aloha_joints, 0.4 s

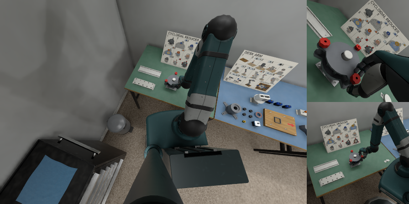R joints 16 47 135 -39 -1, 460 -96 125, 0 -1 -100, 97 -26 0, 35, tips 15 22 125, 21 72 125, 4 71 125. Torso joints 801. Base. Camera -4 169 926, 36 -2 -93, -7 -100 0
[0.271, 0.820, 2.362, -0.689, -0.015, 0.36, 0.015, 0.022, 0.125, 0.021, 0.072, 0.125, 0.004, 0.071, 0.125, 0.801, 0.000, 0.000, 0.000]

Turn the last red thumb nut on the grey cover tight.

[0.231, 0.831, 2.378, -0.760, -0.439, 0.37, 0.015, 0.022, 0.125, 0.022, 0.072, 0.125, 0.004, 0.072, 0.125, 0.801, 0.000, 0.000, -0.001]
